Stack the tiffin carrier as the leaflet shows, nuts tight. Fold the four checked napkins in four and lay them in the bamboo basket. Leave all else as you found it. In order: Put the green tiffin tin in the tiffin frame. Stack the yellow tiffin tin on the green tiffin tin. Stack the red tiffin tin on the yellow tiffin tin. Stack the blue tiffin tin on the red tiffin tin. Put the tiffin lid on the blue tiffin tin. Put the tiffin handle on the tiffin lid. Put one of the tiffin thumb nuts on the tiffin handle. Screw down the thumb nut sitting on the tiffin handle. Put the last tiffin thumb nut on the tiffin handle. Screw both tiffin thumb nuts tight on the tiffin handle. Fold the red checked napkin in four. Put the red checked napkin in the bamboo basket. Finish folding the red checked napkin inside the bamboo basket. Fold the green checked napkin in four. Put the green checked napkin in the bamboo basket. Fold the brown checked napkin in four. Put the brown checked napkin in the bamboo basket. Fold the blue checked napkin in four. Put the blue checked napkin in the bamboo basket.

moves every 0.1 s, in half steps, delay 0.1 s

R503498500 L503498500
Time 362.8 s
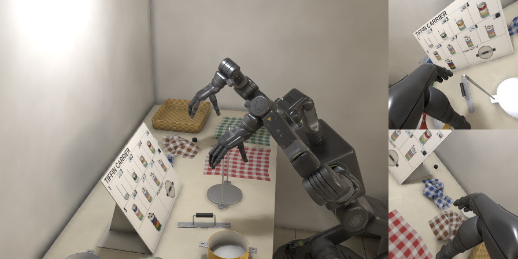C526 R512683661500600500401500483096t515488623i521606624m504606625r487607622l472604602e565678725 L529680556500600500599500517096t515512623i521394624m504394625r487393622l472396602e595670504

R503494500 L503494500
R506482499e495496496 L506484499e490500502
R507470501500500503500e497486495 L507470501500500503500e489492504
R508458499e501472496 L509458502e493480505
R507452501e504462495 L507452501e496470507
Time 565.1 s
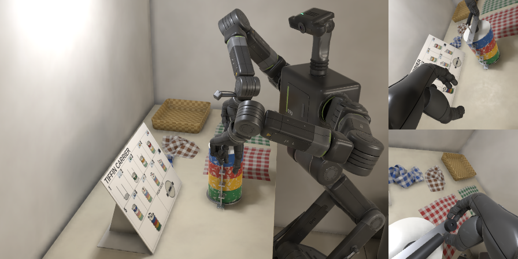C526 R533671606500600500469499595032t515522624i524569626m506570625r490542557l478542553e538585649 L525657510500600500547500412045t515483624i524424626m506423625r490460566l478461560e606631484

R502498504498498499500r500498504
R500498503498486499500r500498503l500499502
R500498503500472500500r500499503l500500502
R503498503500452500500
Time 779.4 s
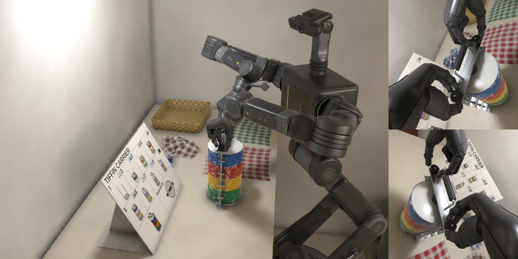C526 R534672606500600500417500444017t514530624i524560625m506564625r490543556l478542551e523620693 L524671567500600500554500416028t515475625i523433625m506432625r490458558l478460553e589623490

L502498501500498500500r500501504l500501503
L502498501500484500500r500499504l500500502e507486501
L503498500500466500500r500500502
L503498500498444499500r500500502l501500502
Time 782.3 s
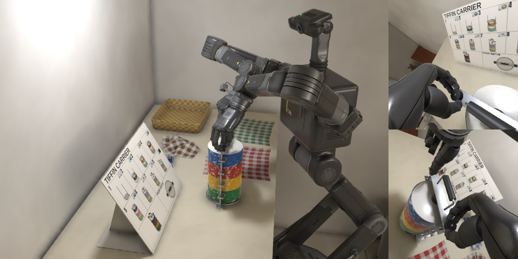C526 R534672606500600500417500444017t515530624i524561625m506564625r490543556l478542551e523620693 L524672567500600500575500566020t515470624i524436625m506436625r490460566l479461559e573597515

L502498501500502500500t502480494r500500497
L502496501500510500500r500500497l501499497
L501496498500522500500r500500497
L501498498500538500500l500500498e524508468
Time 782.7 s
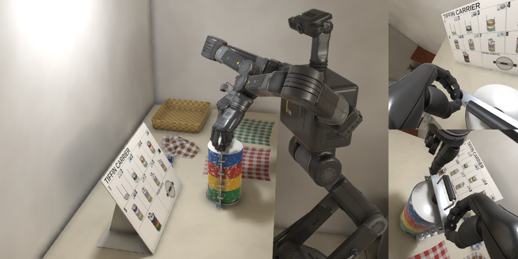C526 R533672606500600500417500444017t515530624i524561625m506564625r490543556l478542551e523620693 L524672568500600500578500563017t515468624i524436625m505436625r490460562l479461556e574598514

L501498498500550500500r500500497l500500498
L502496501499558502500
L502496501502560501500t499485495i498508498m501506498r500499497l500499498
L502498501502558501500t498488496i499507498m501504498l500499498
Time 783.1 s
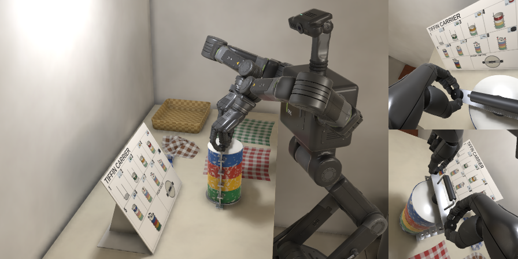C526 R534672606500600500417500444017t515530624i523561625m506564625r490543556l478542551e523620693 L524672567500600499594500534017t517468624i524435625m505437625r490460559l479460553e580602505

L502498501500558500500t498486496i499508498m501506498e537528455
L502498504500558500500t497488496m500505498r499499499l500499499
L502496504500558500500t497486496m500506498
L503498503502558501500t498484494i499509497m500507497r500499499l500499499
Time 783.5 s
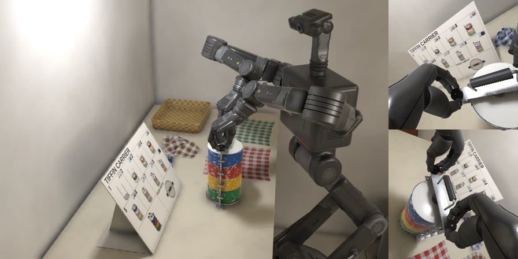C526 R534672606500600500417500444017t515530624i523561625m506564625r490543556l478542551e523620693 L524672567500600500600500496018t516468624i524435625m506437625r490459557l478459551e587608497

L503498503500558500500t499482494i499510497m500508497r500498499
L502498504500558500500e521524478
L502496504500558500500
L503496505500558500500
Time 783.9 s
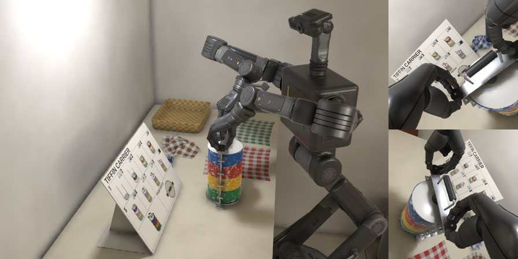C526 R534672606500600500417500444017t515530624i523561625m506564625r490543556l478542551e523620693 L524672567500600500591500458017t516468624i524435625m506437625r490457556l478458551e591614492

L503498505500560500500
L503498505500560500500
L503498505501558498500
L503496505501548498500e484522500
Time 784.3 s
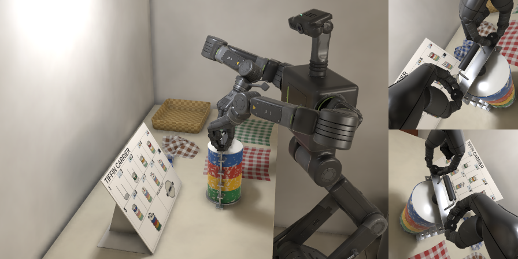C526 R534672606500600500417500444017t515530624i523561625m506564625r490543556l478542551e523620693 L524672567499600500568500427017t516468624i524435625m506437625r490457556l478458551e590620490

L503496505501536498500
L505496507500522500500
hold
hold
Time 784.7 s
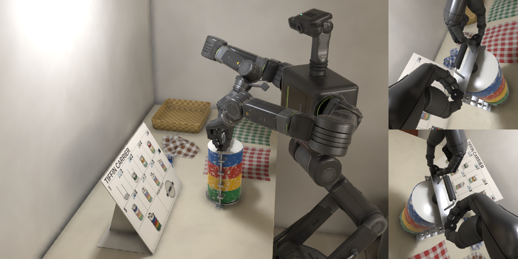C526 R534672606500600500417500444017t515530624i523560625m506563625r490543556l478542551e523620693 L524672567499600500551501414017t516469624i524436625m506437625r490457556l478458551e589622490

hold
Lt499491498i499505499m500504499
Lt499500500i500501500m500501500
Lt500501500i500499500m500499500
Lt500501500i500498500m500498500
Lt500501500i500497500m500497500
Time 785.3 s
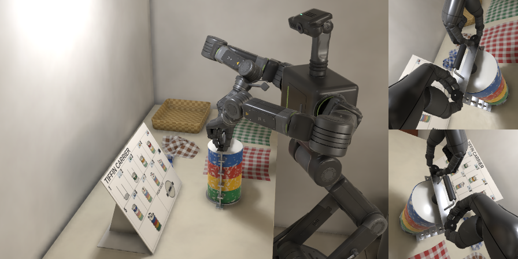C526 R534672606500600500417500444017t515530624i523561625m506564625r490543556l478542551e523620693 L524671567499600500551501414022t516472625i524435625m506436625r490457556l478458551e589622490

Lt500501500i500496500m500497500
Lt500502499i500498500m500497499
Li500500499
Li500501500m500499500
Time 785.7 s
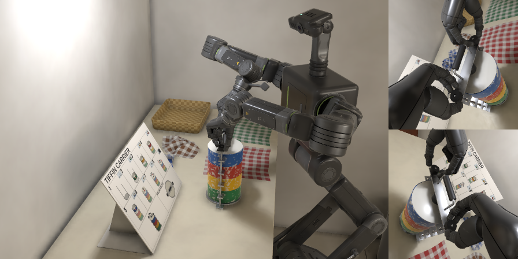C526 R534672606500600500417500444017t515530624i523561625m506564625r490543556l478542551e523620693 L524671567499600500550500414026t516474624i524432625m506432624r490457556l478458551e589622490

Lt500501500r500501504l500501503
L502500501500490500500i500499501m500499501
L502500501500474500500r500502507l501502506
L503498500500454500500t500501500l500501503e516472503
L503498500500434500500r500500503
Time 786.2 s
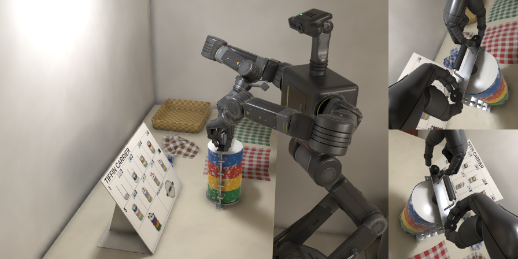C526 R534672606500600500417500444017t515530624i523561625m506564625r490543556l478542551e523620693 L524672567500600500560500420028t515474624i524431626m506432625r490459561l478460555e590620490

L502498501500420500500r500500502l500500502
L500498503500414500500r500500502
Rt501516495i499495499 L500496503500412500500e482450532
L502496501500410500500r500500502l501500502
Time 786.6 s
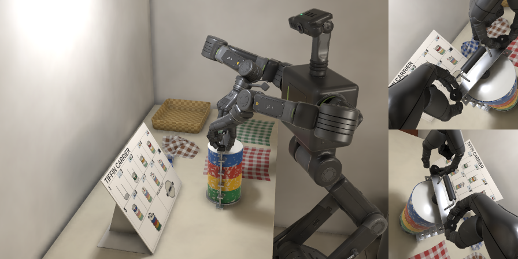C526 R534672606500600500417500444017t515530624i523561625m506564625r490543556l478542551e523620693 L524672567500600500592500460029t515475624i524431626m506432625r490459565l478460558e590611494

L502498501500412500500r500501501e460446552
L500498503500412500500
L499498502500414500500
L500498503500414500500e449456575
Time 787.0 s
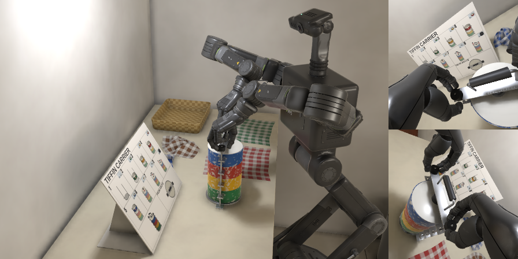C526 R534672606500600500417500444017t514530624i523561625m506564625r490543556l478542551e523620693 L524671567500600500598500518029t515475624i524431626m506432625r490460566l479461559e581601505

L502498501500422500500
L502498501500436500500
L502498501500458500500
L503498500500480500500
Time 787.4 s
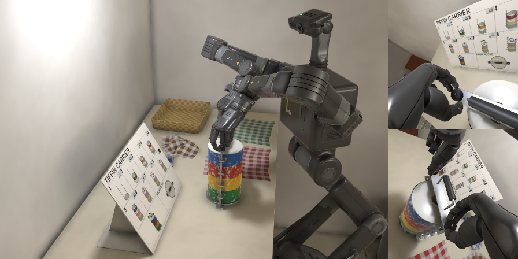C526 R534672606500600500417500444017t514530624i523561625m506564625r490543556l478542551e523620693 L524671567500600500578500562029t515475624i524431626m506432625r490460566l479461559e574596516

hold
hold
hold
Lt500498501i500504500m500503500
Lt500496501i500506500m500505500
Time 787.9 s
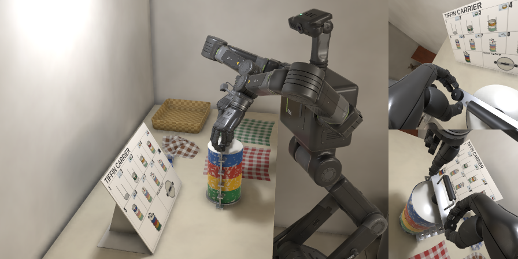C526 R534672606500600500417500444017t514530624i523561625m506564625r490543556l478542551e523620693 L525671567500600500575500566029t515475624i524431626m506432625r490460566l479461559e574596516

Lt500496500i500506500m500505500
Lt500494500i500502500m500505500
L502500501t500494500m500501500
Lt500499499i500503499m500501499
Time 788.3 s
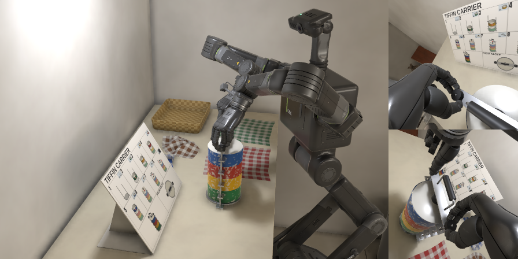C526 R534672606500600500417500444017t514530624i523561625m506564625r490543556l478542551e523620693 L524671567500600500575500566020t515470625i524435626m506436626r490460566l479461559e574596516

Lt500492497i499508498m500505498r500500499l500500499
Lt501485495i498511497m500509496r500500497l500500497
L502498501500502500500t502481494i498513496m500511496
L502498501500512500500t502481494r500500497
L502498501500524500500r500500497l501499498
L502498501500538500500l501499498e523508469
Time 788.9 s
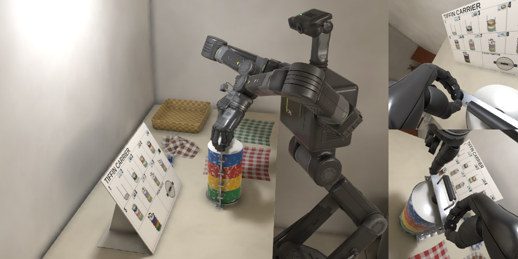C526 R534672606500600500417500444017t514530624i523561625m506564625r490543556l478542551e523620693 L524671567500600500578500563017t515470624i524437626m507438625r490460563l479460556e575597514

L502498501500550500500r500500497l501499498
L503498503500556500500m499508497r500500497l500500498
L502498504500560500500
L502498504502560501500t498481494m500506497r500499497l500500498
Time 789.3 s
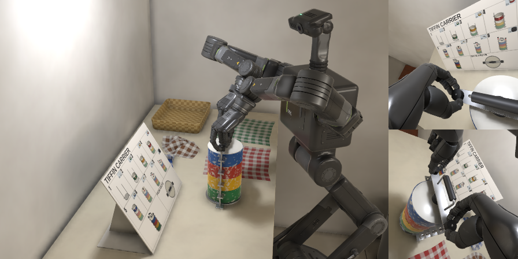C526 R534672606500600500417500444017t514530624i523561625m506564625r490543556l478542551e523620693 L524671567500600500594500535017t518469624i524436626m506439625r490460559l479460554e581601506

L502498504502560501500e536530452
L503498505500560500500
L503498505500560500500t497482494r499499499l500499499
L503498505500560500500
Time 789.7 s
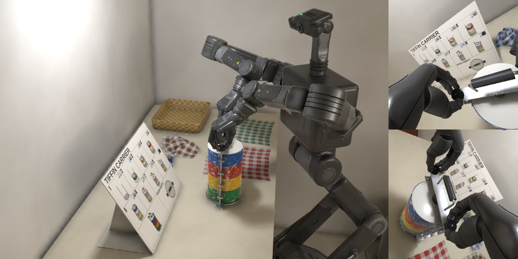C526 R534672606500600500417500444017t514530624i523560625m506564625r490543556l478542551e523620693 L524671567500600499600500497017t518469624i524436626m506439625r490459557l479459552e587607497

L503498505502560501500
L503498505502560501500t496482494r500498499e523528475
L503498505500560500500
L503498505500560500500
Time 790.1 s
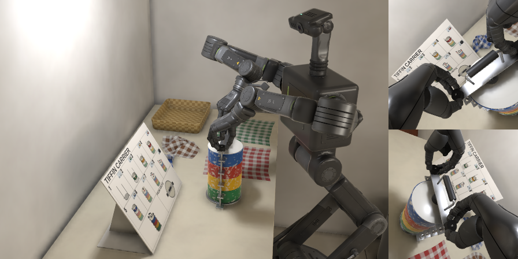C526 R534672606500600500417500444017t514530624i523560625m506564625r490543556l478542551e523620693 L524672567500600500591500459017t518469624i524436626m506439625r490458556l478458551e591612492

L503498505501560498500
L503498505501560498500
L503498505500560500500
L503498505502550501500t495482494m500506498
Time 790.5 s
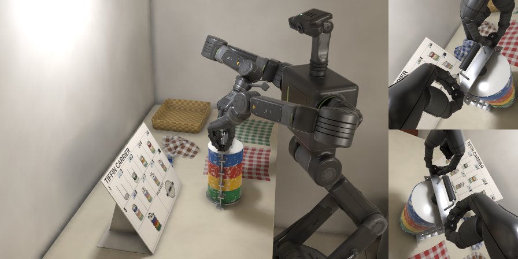C526 R534672606500600500417500444017t514530624i523560625m506563625r490543556l478542551e523620693 L524672567500600500569500427016t518469624i524436626m506439624r490457556l478458551e590619490

L503498505502538501500
L505496504500522500500
Lt494482493m500505498
L506498505
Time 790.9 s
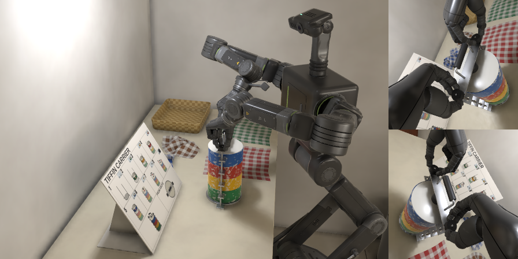C526 R534672606500600500417500444017t514530624i523560625m506563625r490543556l478542551e523620693 L524671567499600500552500414016t518469624i524436626m506440625r490457556l478458551e589622490

hold
Lt493482493
Lt496491497i500506498m500502499
Lt500500501i500500501m501500500
Lt500501500i500499500m500499500
Lt500501500i500498500m500498500
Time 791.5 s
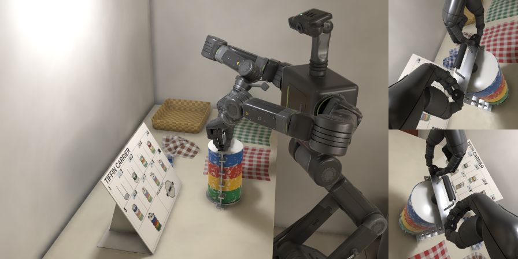C526 R534672606500600500417500444017t514530624i523560625m506564625r490543556l478542551e523620693 L524671567499600500551500414019t518472625i524435626m506439625r490457556l478458551e589622490

Lt500501499i500498499m500497499
L503498503t500502500i500497500m500497500
Lt500504500i500496500m500496500e500492503
Lm500496500
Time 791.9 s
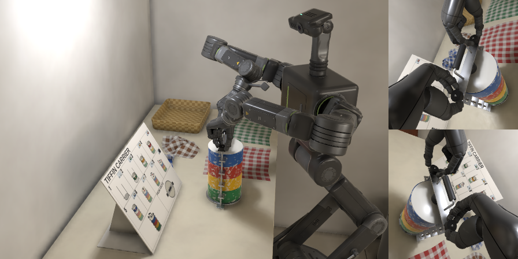C526 R534672606500600500417500444017t514530624i523560625m506564625r490543556l478542551e523620693 L524671567500600500551500414025t518474624i524432626m506436625r490457556l478458551e589621490

Lt500501500m500497500
Lt499500500m500497500r500501502l500501504
L502498501500492500500t498499500i500501500r500502506l500501503
L502498501500476500500t498500500r500502505l501502506
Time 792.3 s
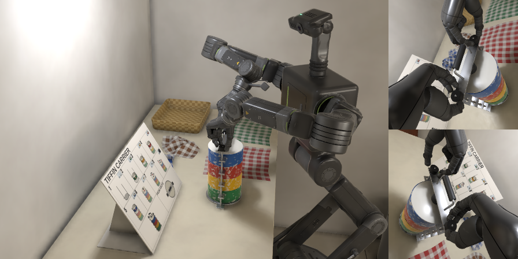C526 R534672606500600500417500444017t514530624i523560625m506564625r490543556l478542551e523620693 L524671567500600500552500415029t517475624i524430626m506432625r490458558l478459554e589620490

L502498501500454500500r500503504l501501504
L502498501500432500500t499500500r500502503l500500503
L502498501500420500500r500501503l500500502
L502498501500414500500e498446524
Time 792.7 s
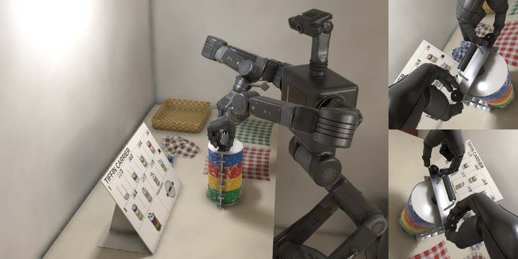C526 R534672606500600500417500444017t514530624i523560625m506564625r490543556l478542551e523620693 L524672567500600500581500442029t515475624i524431626m506431625r490461563l478460558e592614491

L502498501500414500500
L500496503500412500500r500499501l500500501
L500498503500410500500r500499501e460448552
L500496503502412501500r500499501
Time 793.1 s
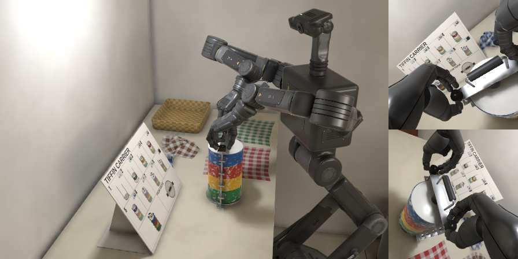C526 R534672606500600500417500444017t514530624i523560625m506564625r490543556l478542551e523620693 L524671567500600500600500496029t515475624i524431626m506431625r490460565l478460559e587604499

L502498501500412500500r500500501
L502498501500412500500r500500501e448454579
L502498501500420500500
L502498501499436502500
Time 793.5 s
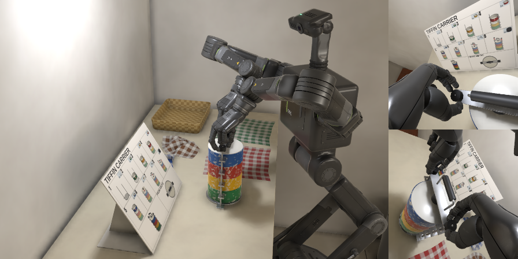C526 R534672606500600500417500444017t514530624i523560625m506564625r490543556l478542551e523620693 L524671567500600500586500551029t515475624i524431626m506431625r490460566l478460559e578596513

L502498501500460500500
L500500500500482500500
hold
Rt503516495
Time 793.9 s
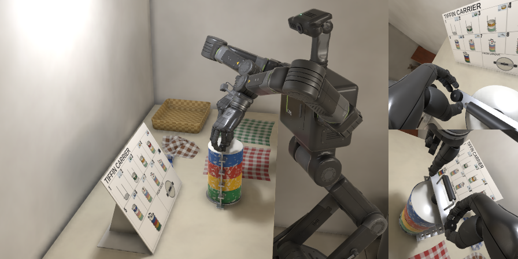C526 R534672606500600500417500444017t514530624i523561625m506564625r490543556l478542551e523620693 L524671567500600500575500566029t515475624i524431626m506431625r490460566l478460559e574594517

L503498500500500500500
Lt500498500i500504499m500502500
Lt500496500i500506499m500504500
Lt500496500i500506500m500504501
Lt500496500i500504500m500504500
Lt500501500i500499500m500504500
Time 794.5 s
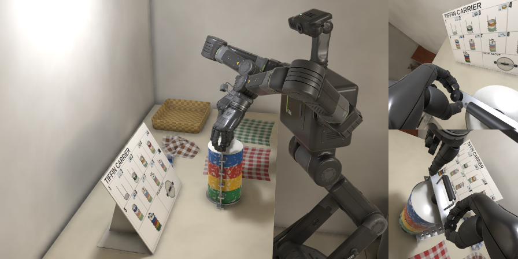C526 R534672606500600500417500444017t514530624i523561625m506564625r490543556l478542551e523620693 L524671567500600500575500566022t515472624i524436625m506435625r490460566l478460559e574594517

Lm500505500
Lt500499500i500501500m501500500
Lt500491498i499505499m500502498r500500499l501500499
Lt501487497i499507499m500504498r500500497l501500497
L502498501t501490498i499505499
L502498501500502500500t501490497i499506498r500500497
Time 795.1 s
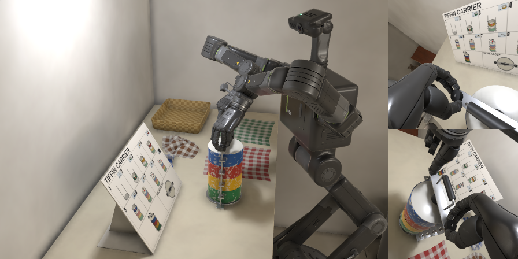C526 R534672606500600500417500444017t514530624i523561625m506564625r490543556l478542551e523620693 L524671567500600500575500566019t515471624i524437625m506437625r490460564l479460558e574594517

L502498501500510500500t501488497i499507498m500505498r500500497l501500498
L502498501500522500500t501487496m500506497l501500498
L502498501500538500500r500500497l500500498
L502498501500550500500i499508498r500500497l500500498e530514454
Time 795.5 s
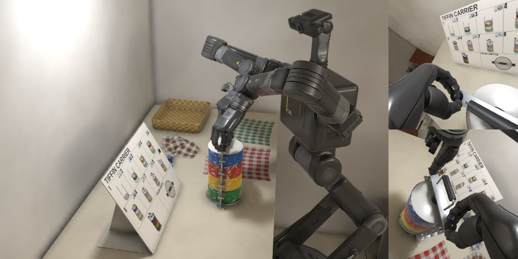C526 R534672606500600500417500444017t514530624i523561625m506564625r490543556l478542551e523620693 L524672567500600500581500559018t516470624i524437625m506438625r490460561l479460555e576596514

L503498500500558500500t500486496i499509497l500500498
L502498501500558500500t498484495i498511496m500507497r500499498l500499498
L502498501500560500500t496483494i498512496r500499498l500499498
L502496504500558500500e536528452
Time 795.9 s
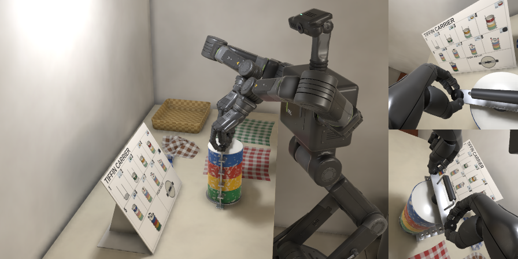C526 R534672606500600500417500444017t515530624i523560625m506564625r490543556l478542551e523620693 L524672567500600499597500525016t521469624i524436625m506439624r491460558l479460553e583601504

L502496504502560501500t492484495m500506498r499499499l500499499
L503496505502560501500t491485495l500499499
L503496505501560498500
L503498505501560498500t489485495r500498499e524528471
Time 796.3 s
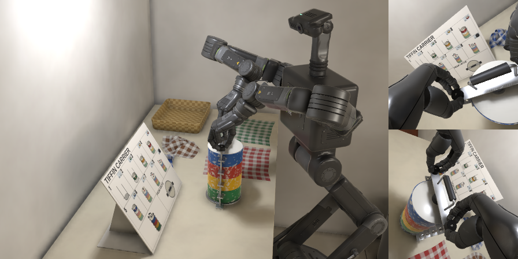C526 R534672606500600500417500444017t515530624i523560625m506563625r490543556l478542551e523620693 L524672567499600499599501486015t522468624i524436626m505439624r490459557l478458551e589607496

L503498505501560498500
L505498504502560501500
L505498504503560500500t487485494
L505498504501560498500
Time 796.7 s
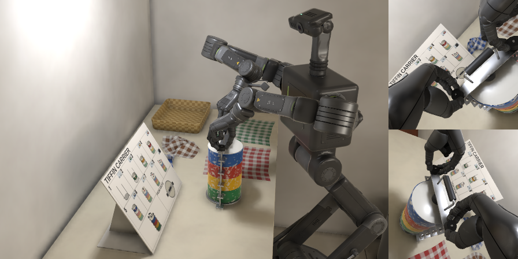C526 R534672606500600500417500444017t515530624i523560625m506563625r490543556l478542551e523620693 L524672567499600499586500450015t522468624i524436626m505440624r490457556l478458551e592613492

L503498505501560498500
L503498505501558498500
L506496505501550498500
L506496505501538498500e487512503
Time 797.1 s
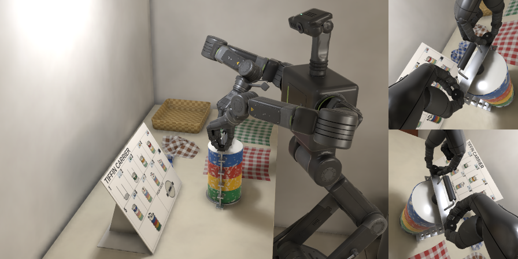C526 R534672606500600500417500444017t515530624i523560625m506563625r490543556l478542551e523620693 L524672567499600500562500421015t521468624i524436626m504440624r490457556l478458551e590619490

L506496505501522498500e492504504
hold
hold
hold
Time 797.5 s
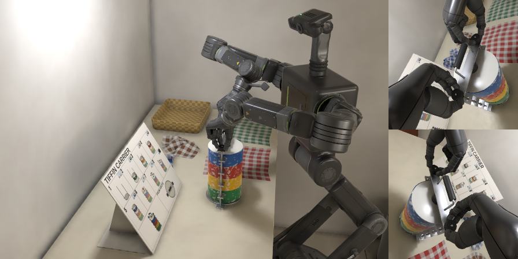C526 R534672606500600500417500444017t515530624i523560625m506563625r490543556l478542551e523620693 L524672567499600500552501414015t521468624i524436626m504440624r490457556l478458551e590620490

L506498505500500497500
L506498505500498497500
L506496505500496497500
L506496505498494499500
Rt501517495i500495498
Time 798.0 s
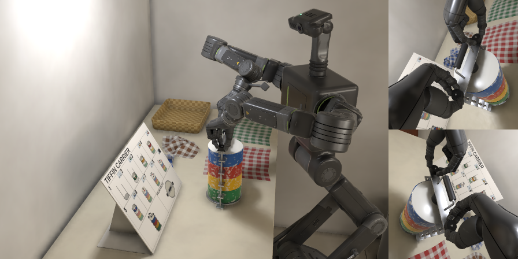C526 R534672606500600500417500444017t515530624i523560625m506563625r490543556l478542551e523620693 L524672567499600500554500416015t520469624i524436626m504440624r490457556l478458551e590619490

hold
L505498504501502498500
hold
hold
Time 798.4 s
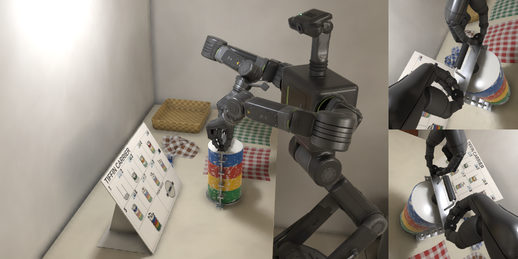C526 R534672606500600500417500444017t514530624i524560625m506563625r490543556l478542551e523620693 L524672567499600500556501417016t520469624i524437625m504440624r490457556l478458551e590619490

R500498500500510500500t502521493i499494498m500491496
R500498500500522500500t502522492m500490496
R500498500500538500500
R500498500500548500500
